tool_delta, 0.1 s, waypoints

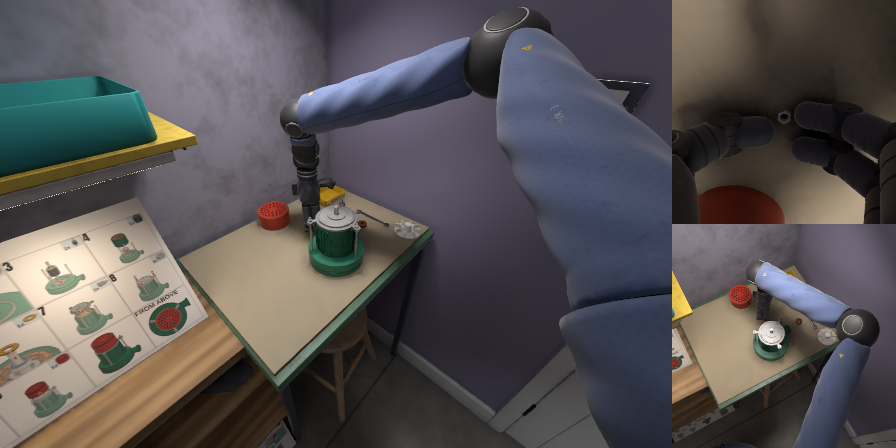R -84 523 704, 0 100 1, 20 1 -98, 13, tips 0 -19 158, 15 17 160, -15 17 160. Base. Head -8 36. Camera 536, 0 60 80, 100 0 0

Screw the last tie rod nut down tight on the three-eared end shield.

R500500503500500499501t500500500i500500500m500500501 B500500500 E500500
